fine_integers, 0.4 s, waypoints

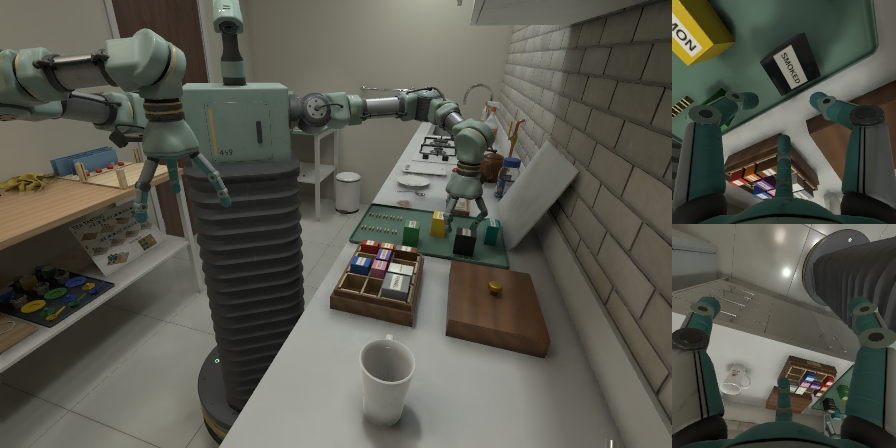R 422 -121 283, 0 0 -100, -70 71 0, 142, tips 0 -82 146, 71 41 146, -71 41 146. L 336 568 108, 0 -1 -100, 59 81 -1, 66, tips 0 41 147, 35 -21 147, -35 -20 146. Base. Camera 1082 -7 533, -86 25 -44, 27 96 1
42224,-12144,28311,-11957,29020,-37,14210,0,-8231,14614,7112,4106,14630,-7138,4121,14623,33625,56834,10752,9696,29821,-184,6594,0,4141,14699,3520,-2057,14660,-3537,-2019,14646,0,0,0

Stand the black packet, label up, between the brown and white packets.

42242,-12129,28308,-11956,29023,-33,14160,0,-8201,14603,7110,4094,14637,-7135,4111,14630,32353,61035,9938,9828,29825,-132,6624,0,4137,14704,3504,-2044,14651,-3508,-2059,14639,-5,-8,1
